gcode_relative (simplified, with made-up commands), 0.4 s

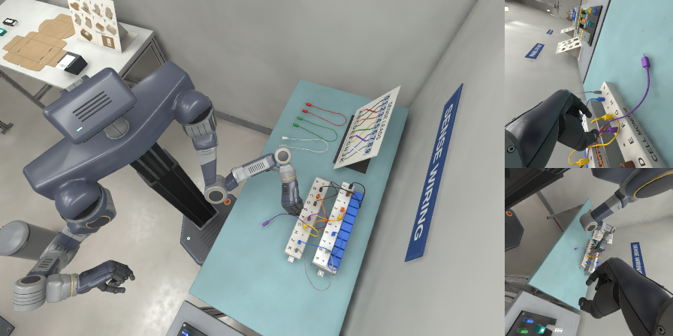R 280 -303 347, 56 10 -82, -18 98 0, 14, tips 15 26 124, 15 68 125, 6 43 74, -10 40 66, -22 39 59. L 466 295 137, 59 16 -79, -38 92 -9, 13, tips 15 -27 124, 15 -67 125, 7 -43 74, -10 -40 66, -21 -39 59. Base. Camera 664 17 1222, -39 23 -89, 69 71 -12

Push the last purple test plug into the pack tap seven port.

T1 G91 G1 X0.3 Y-0.1 Z-0.1 A0.0 B0.0 C0.0 S14.1
T2 G91 G1 X-22.3 Y-14.5 Z4.3 A-8.9 B9.9 C8.3 S13.6
